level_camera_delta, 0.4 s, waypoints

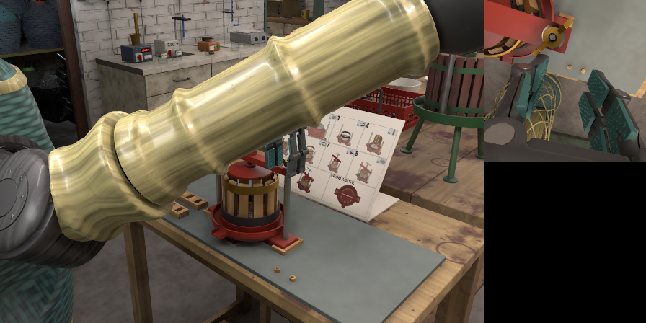R 93 392 917, 0 100 0, 71 0 -71, 50. Base. Camera 652, 0 39 92, 100 0 0

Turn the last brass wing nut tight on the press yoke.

R527501558500500501501 B500500500
